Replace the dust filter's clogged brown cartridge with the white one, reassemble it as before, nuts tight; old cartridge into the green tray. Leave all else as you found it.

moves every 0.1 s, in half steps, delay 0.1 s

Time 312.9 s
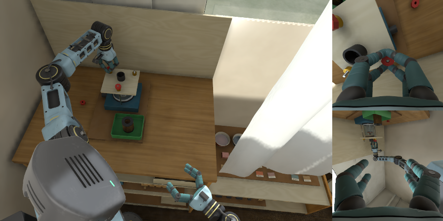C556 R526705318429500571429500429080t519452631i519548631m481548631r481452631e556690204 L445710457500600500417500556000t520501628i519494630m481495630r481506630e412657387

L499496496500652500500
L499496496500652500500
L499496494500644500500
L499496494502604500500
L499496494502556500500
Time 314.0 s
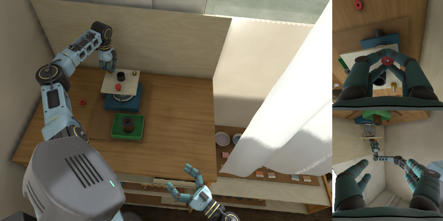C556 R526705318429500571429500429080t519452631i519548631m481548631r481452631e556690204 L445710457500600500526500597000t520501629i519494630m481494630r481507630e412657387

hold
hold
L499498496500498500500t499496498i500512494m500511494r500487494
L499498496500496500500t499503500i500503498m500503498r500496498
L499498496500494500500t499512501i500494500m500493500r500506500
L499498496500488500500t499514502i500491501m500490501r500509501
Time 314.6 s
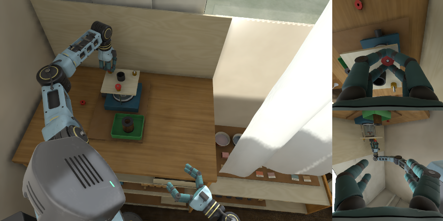C556 R526705318429500571429500429080t519452631i519548631m481548631r481452631e556690204 L445710457500600500525500597000t520502629i519493630m481494630r481507630e413657387

L499498496500450500500t499514502i500490501m500489501r500510501
L499498494500408500500t499509501i500491501m500491501r500508501
L499498494500374500500t500502500i500497500m500496500r500503500
L499496496500358500500t500499500m500500501
L499496496500352500500t500498500m500502500r500499500
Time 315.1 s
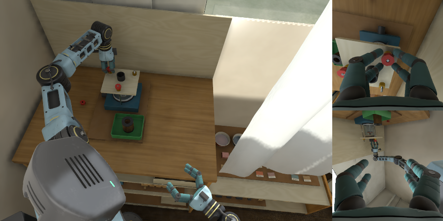C556 R526705318429500571429500429080t519452631i519548631m481548631r481452631e556690204 L445710457500600500482500598020t519518631i519482631m481482631r481517631e412657387

L499498496500348500500i500501500
L499498496500348500500t500499500
L499498496500348500500
L499498496500348500500
L499498496500348500500
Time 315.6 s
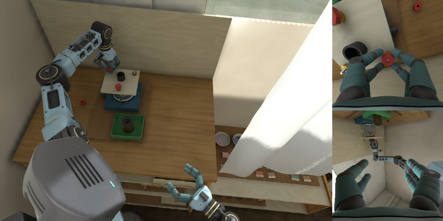C556 R526705318429500571429500429080t519452631i519548631m481548631r481452631e556690204 L445710457500600500404500529017t519516631i519483631m481484631r481516631e412657387

L499498496500348500500
L499498496500348500500
L499498496500348500500
L499498496500348500500
L499498496500348500500
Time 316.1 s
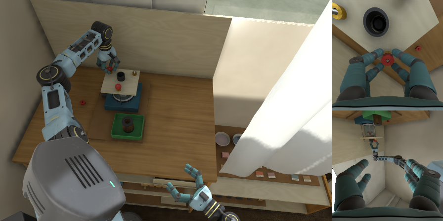C556 R526705318429500571429500429080t519452631i519548631m481548631r481452631e556690204 L445710457500600500424500435016t519516631i519484631m481484631r481516631e413658387

L499498496502348500500
L499498496502348500500
L499498496502350500500
L499498496500350498500
L499498496500348498500
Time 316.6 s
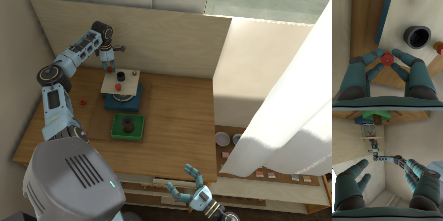C556 R526705318429500571429500429080t519452631i519548631m481548631r481452631e556690204 L445710457499600500525500403016t519516631i519484631m481484631r481516631e413658387

L499498496500348500500
L499498496500348500500
L499498496500348500500e500498502
L499498496502348500500
L499498496502348500500
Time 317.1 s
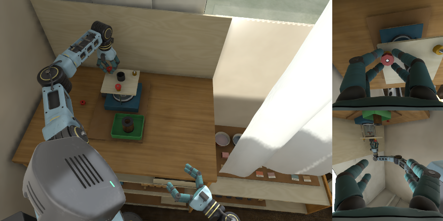C556 R526705318429500571429500429080t519452631i519548631m481548631r481452631e556690204 L445710457500600499599500490016t519516631i519484631m481484631r481516631e413658387

L499498494500356500500
L499498496500398500500
L499498496500446500500
hold
L499498496500496500500
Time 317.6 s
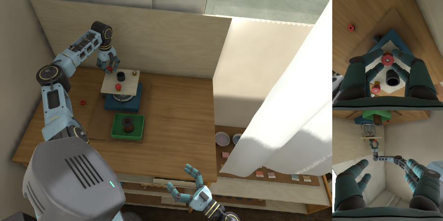C556 R526705318429500571429500429080t519452631i519548631m481548631r481452631e556690204 L445710457500600500571500570016t519516631i519484631m481484631r481516631e413657387

hold
hold
hold
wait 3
L499500494
hold
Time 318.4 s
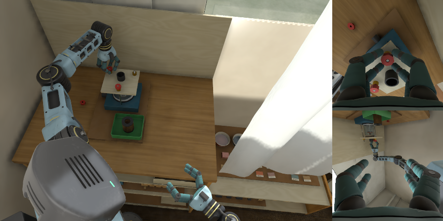C556 R526705318429500571429500429080t519452631i519548631m481548631r481452631e556690204 L445710457500600500570500572016t519516631i519484631m481484631r481516631e413658387

hold
hold
L499496496500502500500t500495500i500505500m500505500r500494500
L498496498500512500500
L498496498500550500500t500495500i500505500m500505500r500494500
L499498496500594500500t500495500i500505500m500505500r500494500
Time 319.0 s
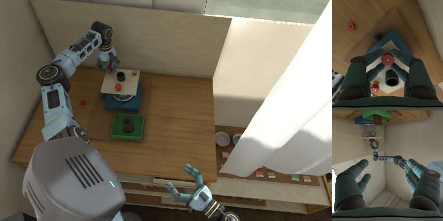C556 R526705318429500571429500429080t519452631i519548631m481548631r481452631e556690204 L445710457500600500571500570010t519513631i519486631m481487631r481513631e413657387

L499498496500630500500t500495500i500505500m500505500r500494500
L499498496500644500500t500495500i500505500m500505500r500494500
L499498496500650500500t500499499i500502499m500502499r500497498
L499500496500652500500t500494497i500510496m500509496r500489495
L499500496500652500500t499489494i500518491m500517491r500482490
